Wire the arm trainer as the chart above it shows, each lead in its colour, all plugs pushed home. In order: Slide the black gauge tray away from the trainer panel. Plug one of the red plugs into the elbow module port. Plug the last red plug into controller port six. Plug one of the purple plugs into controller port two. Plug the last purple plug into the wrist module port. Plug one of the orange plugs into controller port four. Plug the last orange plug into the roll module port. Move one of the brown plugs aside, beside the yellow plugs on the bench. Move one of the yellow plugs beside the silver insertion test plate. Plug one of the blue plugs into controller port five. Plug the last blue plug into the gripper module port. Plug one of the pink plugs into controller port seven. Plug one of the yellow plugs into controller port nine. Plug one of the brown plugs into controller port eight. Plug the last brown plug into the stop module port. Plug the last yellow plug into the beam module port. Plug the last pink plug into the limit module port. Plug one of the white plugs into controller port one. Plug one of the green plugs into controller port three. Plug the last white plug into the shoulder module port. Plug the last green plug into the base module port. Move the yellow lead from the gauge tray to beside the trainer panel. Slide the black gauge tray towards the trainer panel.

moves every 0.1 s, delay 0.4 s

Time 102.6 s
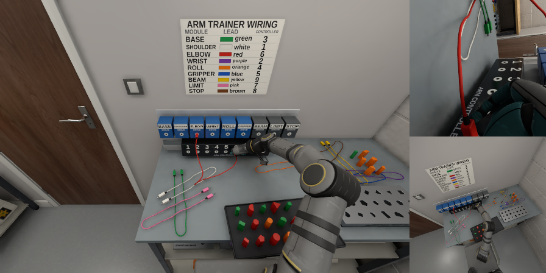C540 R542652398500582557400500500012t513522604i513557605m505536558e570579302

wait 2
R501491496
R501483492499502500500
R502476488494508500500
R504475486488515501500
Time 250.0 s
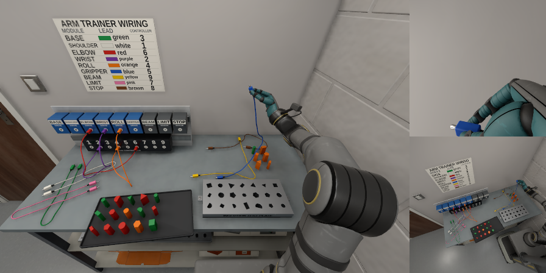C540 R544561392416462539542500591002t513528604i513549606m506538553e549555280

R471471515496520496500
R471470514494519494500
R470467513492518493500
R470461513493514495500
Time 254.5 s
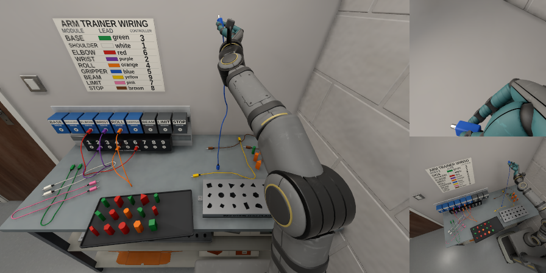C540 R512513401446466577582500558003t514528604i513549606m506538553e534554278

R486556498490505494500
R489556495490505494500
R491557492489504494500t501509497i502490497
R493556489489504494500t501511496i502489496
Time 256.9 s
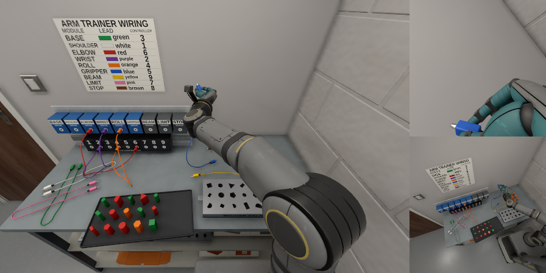C540 R497563394453504588588500547003t514528604i513549605m506538553e533552273

hold
hold
hold
hold
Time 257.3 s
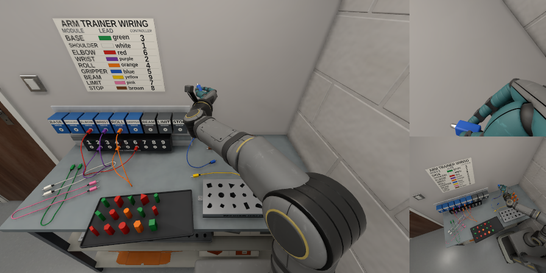C540 R497563394453504588588500547003t514528604i513549605m506538553e533552273

hold
hold
hold
hold
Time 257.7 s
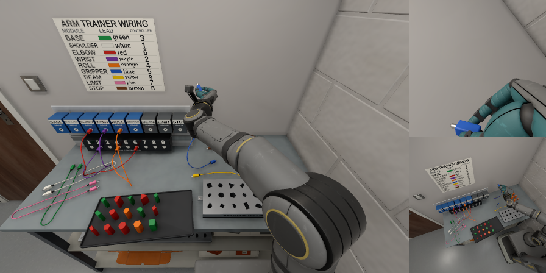C540 R497563394453504588588500547003t514528604i513549605m506538553e533552273

B500502500
B500508500
B501517500
B502528500
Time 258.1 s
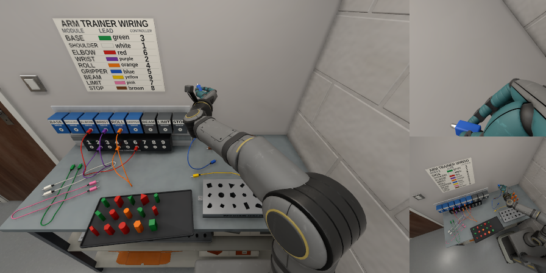C540 R497563394453504588588500547003t514528604i513549605m506538553e533552273

B503537500
B503546501
B504554501
B504561500
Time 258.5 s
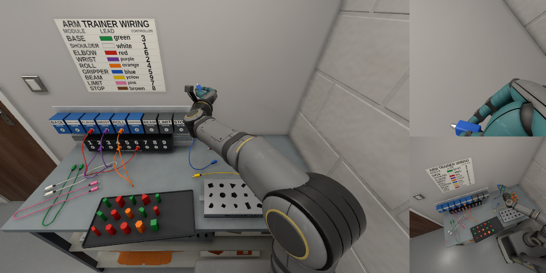C540 R497563394453503588588500547003t514528604i513549605m506538553e532553273

B505566500
B505570501
R500499500 B505573501
B505575500
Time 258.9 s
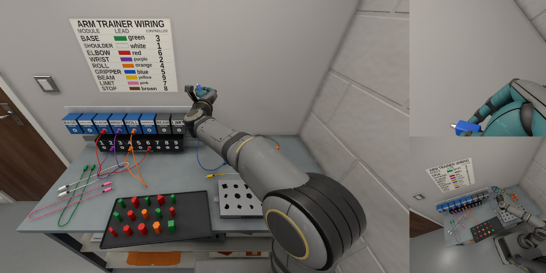C540 R497563394453504588588500547003t514528604i513549605m506538553e532553273

B505575500
B505573501
B505569501
B505565500
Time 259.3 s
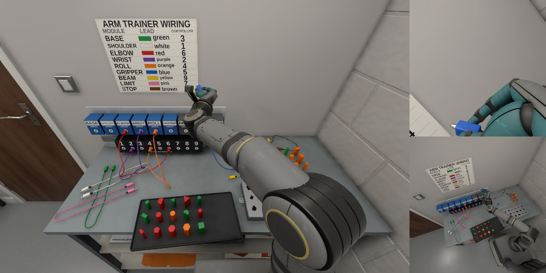C540 R497563394453504588588500547003t514528604i513549605m506538553e533553272

B504559500
B504552500
B503543501
B503535501
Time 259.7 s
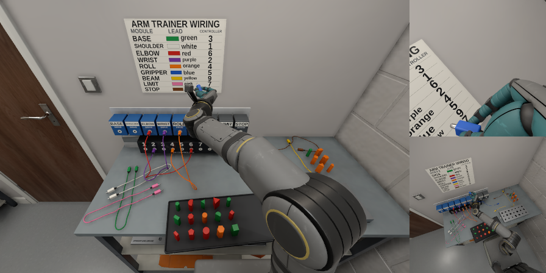C540 R497563394453504588588500547003t514528604i513549605m506538553e530552273

B502525500
B501515500
hold
hold
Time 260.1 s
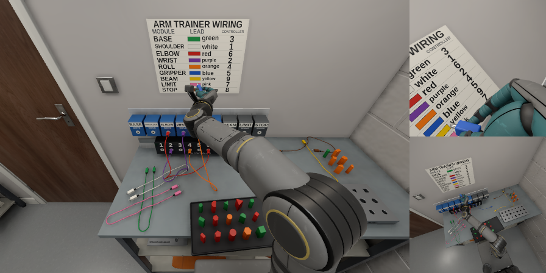C540 R497563394453504588588500547003t514528604i513549605m506538553e533552272

hold
hold
hold
hold
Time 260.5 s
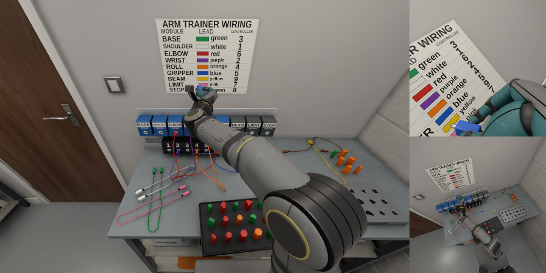C540 R497563394454504588589500547003t514528604i513549605m506538553e533552272

hold
hold
hold
hold
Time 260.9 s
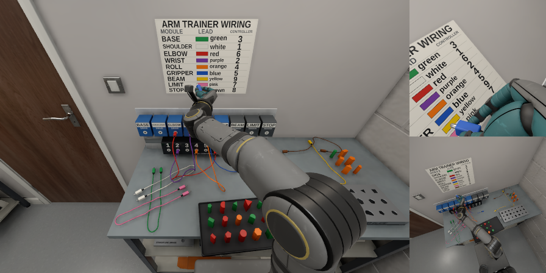C540 R497563394453504588588500547003t514528604i513549605m506538553e533552272

hold
hold
hold
hold
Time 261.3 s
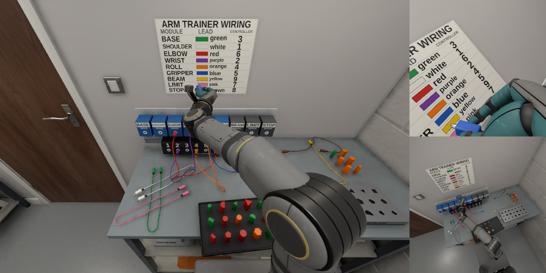C540 R497563394453504588588500547003t514528604i513549605m506538553e533552272

hold
hold
hold
hold
hold
